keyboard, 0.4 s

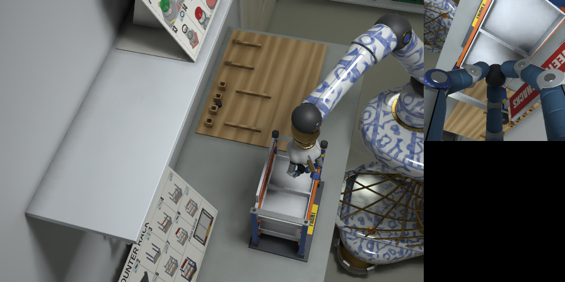R 151 1346 764, 2 100 2, -96 1 28, 16, tips 0 -15 147, 14 8 146, -14 8 146. Base. Camera 1684, -7 84 54, 100 8 0

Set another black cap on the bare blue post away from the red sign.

> d5 f12 s99 e2 x15
